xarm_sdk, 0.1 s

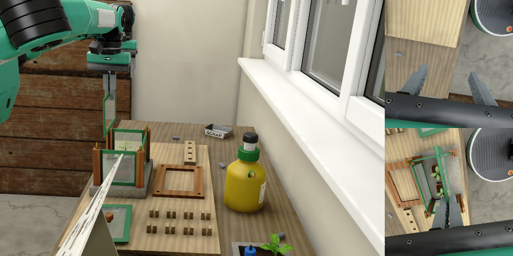R 472 -25 288, 1 0 -100, -100 1 -1, 3. L 451 317 282, 0 0 -100, -100 1 0, 70. Base. Camera 668 -1088 567, 4 95 -32, 100 -2 6
right.set_servo_cartesian([471.7, -25.3, 287.7, -179.6, -0.2, -90.5])
right.set_gripper_position(22)
left.set_servo_cartesian([450.7, 316.5, 282.3, -180.0, 0.2, -90.4])
left.set_gripper_position(544)
base.move(0.0, 0.0, 0.0)

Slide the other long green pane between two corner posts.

right.set_servo_cartesian([450.0, -5.5, 279.7, -179.8, 0.0, -90.6])
right.set_gripper_position(0)
